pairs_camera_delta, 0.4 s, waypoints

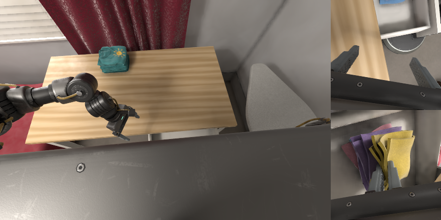R 174 243 803, -65 29 71, -76 -19 -62, 10. L -157 81 681, 35 49 80, -32 87 -39, 105. Base. Camera 1616, 0 -40 -91

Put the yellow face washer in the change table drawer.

R: position x=+0 y=+3 z=+2 rotation rx=+0.0 ry=+1.1 rz=-1.0 grip=-5 | L: position x=+0 y=+0 z=+0 | base forward=+0 left=+0 turn_left=+0.0
